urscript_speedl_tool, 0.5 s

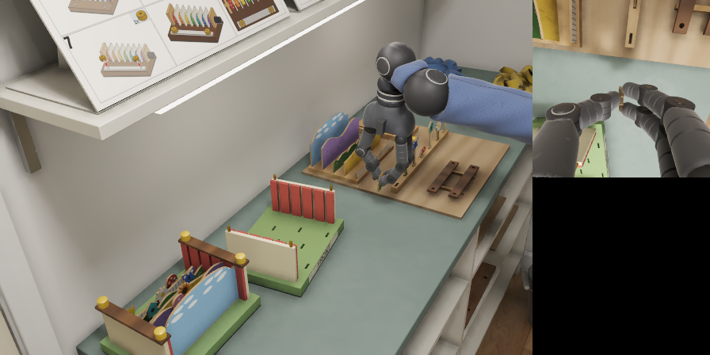R 209 674 1090, -6 100 4, 84 8 -53, 0, tips 0 -11 176, 15 10 178, -15 10 178. Base. Camera 1595, -4 52 85, 100 7 0

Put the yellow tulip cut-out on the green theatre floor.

speedl(in_tool([-0.233, -0.026, -0.025, -0.07, -0.02, -0.14]), a=5)
rq_move(255)
set_thumb([0.000, 0.000, 0.000])
set_index([0.000, 0.000, 0.000])
set_middle([0.000, 0.000, 0.000])
set_base([0.000, 0.000, 0.000])
